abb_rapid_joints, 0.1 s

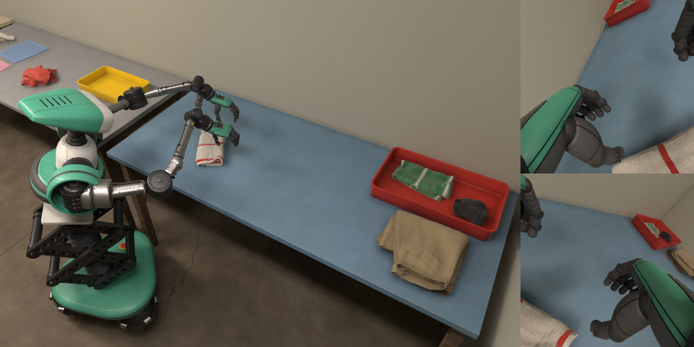R joints 98 6 -63 71 34 -88 64, 692 47 135, 12 8 -99, 98 -15 11, 58, tips 15 10 124, 21 83 125, 4 83 125, -13 84 122, -28 85 109. L joints 98 43 -63 74 72 -65 15, 729 215 131, 7 -12 -99, -96 25 -10, 58, tips 15 -10 125, 21 -83 126, 4 -83 125, -12 -84 122, -28 -86 109. Torso joints 122. Base. Camera 495 -1399 1296, 17 71 -68, 97 -26 -3
T_ROB_R: MoveAbsJ [97.7,5.6,-63.2,71.5,34.3,-87.6,64.3], vmax, fine, tool0;
T_ROB_R: g_MoveTo 57.7;
T_ROB_R: Set_thumb [14.7,10.4,124.2];
T_ROB_R: Set_index [21.2,83.2,125.1];
T_ROB_R: Set_middle [3.8,83.1,125.4];
T_ROB_R: Set_ring [-12.6,83.8,121.6];
T_ROB_R: Set_little [-27.8,85.4,109.3];
T_ROB_L: MoveAbsJ [98.0,42.6,-63.0,73.9,72.3,-64.7,15.0], vmax, fine, tool0;
T_ROB_L: g_MoveTo 57.9;
T_ROB_L: Set_thumb [14.6,-10.5,124.8];
T_ROB_L: Set_index [20.9,-83.2,125.6];
T_ROB_L: Set_middle [4.0,-83.4,125.3];
T_ROB_L: Set_ring [-12.4,-83.9,121.7];
T_ROB_L: Set_little [-27.8,-85.9,109.1];
Set_torso [122.0];
Set_base [0.0,0.0,0.0];

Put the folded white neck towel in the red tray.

T_ROB_R: MoveAbsJ [97.7,5.6,-63.2,71.4,34.3,-87.6,64.2], vmax, fine, tool0;
T_ROB_R: g_MoveTo 57.8;
T_ROB_R: Set_index [21.2,83.4,125.1];
T_ROB_R: Set_middle [3.8,83.8,125.3];
T_ROB_R: Set_ring [-12.6,83.6,121.6];
T_ROB_R: Set_little [-27.8,85.6,109.3];
T_ROB_L: MoveAbsJ [97.9,42.6,-63.0,73.8,72.3,-64.7,14.9], vmax, fine, tool0;
T_ROB_L: g_MoveTo 58.1;
T_ROB_L: Set_thumb [14.6,-10.4,124.8];
T_ROB_L: Set_index [20.9,-83.4,125.6];
T_ROB_L: Set_middle [4.1,-83.3,126.0];
T_ROB_L: Set_ring [-12.4,-84.3,121.7];
T_ROB_L: Set_little [-27.7,-86.0,109.1];
Set_base [-3.2,7.1,-0.3];
